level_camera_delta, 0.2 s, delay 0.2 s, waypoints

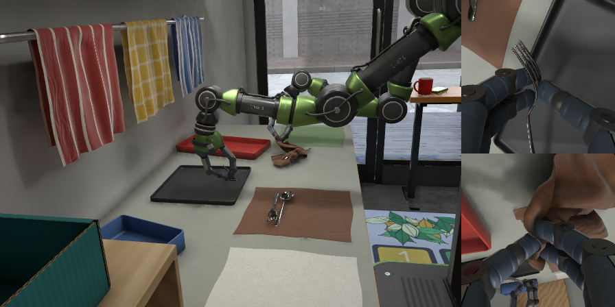R 154 446 1429, -15 79 -60, 93 -10 -36, 0, tips 0 -6 145, 12 5 148, -12 7 147. L -40 455 1111, 43 90 0, -90 43 -11, 0, tips 0 7 144, 12 -9 147, -12 -8 147. Base. Camera 515, -2 33 94, 100 6 0

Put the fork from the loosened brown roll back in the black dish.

R500500500500500500500t500521488i500481491m500481491 L488526502500500501501t500478487i500522488m500521489 B500500500
